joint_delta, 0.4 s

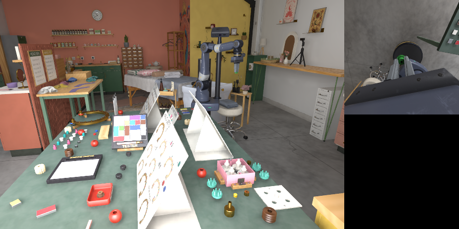R joints -54 12 69 0 99 7, 283 310 312, 1 0 -100, 74 -67 0, 16. Torso joints 411. Base. Camera 2251 167 547, -93 -21 -31, -21 98 -3

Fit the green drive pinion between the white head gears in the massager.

R500500500500500500484 B512598366
